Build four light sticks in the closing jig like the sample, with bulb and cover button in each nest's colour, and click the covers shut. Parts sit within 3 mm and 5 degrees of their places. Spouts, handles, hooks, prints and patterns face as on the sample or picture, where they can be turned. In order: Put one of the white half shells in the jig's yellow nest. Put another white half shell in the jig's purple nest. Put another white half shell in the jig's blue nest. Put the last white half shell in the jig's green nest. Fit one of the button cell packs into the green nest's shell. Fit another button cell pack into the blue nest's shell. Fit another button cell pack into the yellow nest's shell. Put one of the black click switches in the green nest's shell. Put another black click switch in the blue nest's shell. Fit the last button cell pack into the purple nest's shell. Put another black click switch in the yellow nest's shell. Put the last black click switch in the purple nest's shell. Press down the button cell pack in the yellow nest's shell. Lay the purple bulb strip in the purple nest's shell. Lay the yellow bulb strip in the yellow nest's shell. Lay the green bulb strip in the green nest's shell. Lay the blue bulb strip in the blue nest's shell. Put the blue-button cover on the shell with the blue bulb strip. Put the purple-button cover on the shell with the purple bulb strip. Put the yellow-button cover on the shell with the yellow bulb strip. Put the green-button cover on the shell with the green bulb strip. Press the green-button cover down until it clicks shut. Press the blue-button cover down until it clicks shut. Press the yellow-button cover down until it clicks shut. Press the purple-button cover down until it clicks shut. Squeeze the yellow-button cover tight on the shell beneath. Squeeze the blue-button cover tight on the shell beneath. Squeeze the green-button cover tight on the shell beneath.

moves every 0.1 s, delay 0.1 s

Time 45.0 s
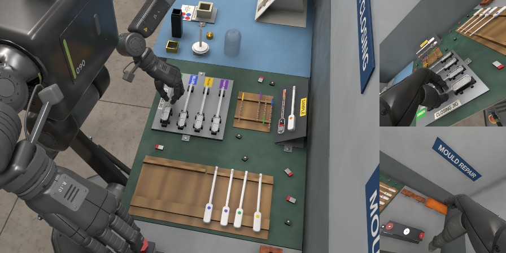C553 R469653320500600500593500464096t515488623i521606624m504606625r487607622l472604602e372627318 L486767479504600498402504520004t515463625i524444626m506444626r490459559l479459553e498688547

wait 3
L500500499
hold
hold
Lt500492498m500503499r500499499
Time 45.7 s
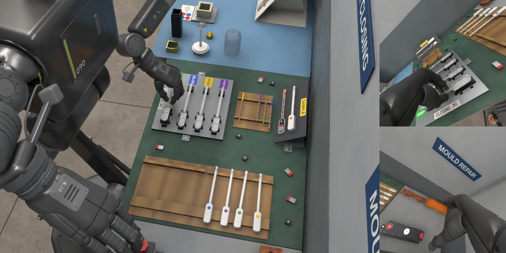C553 R469653320500600500593500464096t515488623i521606624m504606625r487607622l472604602e372628318 L486767479504600498402504520004t515463625i524444626m506444626r490459559l479459553e498689546

hold
L501500500
L501502500
L501504501500500499500
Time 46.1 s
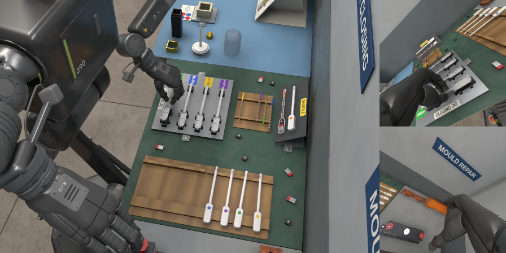C553 R469653320500600500593500464096t515488623i521606624m504606625r487607622l472604602e372627318 L486767479504600498402504520004t514463625i524444626m506443626r490458558l479459553e498689546

L501506501
L501507501
L501506500
L501504500t500494498i499503499
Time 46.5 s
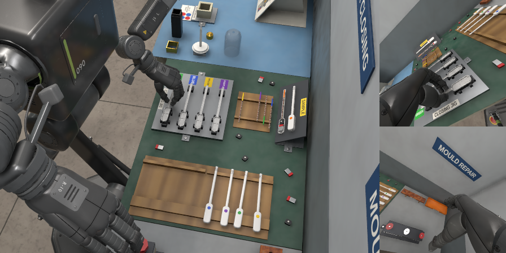C553 R469653320500600500593500464096t515488623i521606624m504606625r487607622l472604602e372627318 L486769479505600498402505520004t514462625i524444626m506443626r490458558l479459553e498690546

L501503500t500498500i500501500m500501500
Lt500501500i500499500m500499500
L500501500t500501500i500499500m500498500
Lt500502500i500498500m500498500
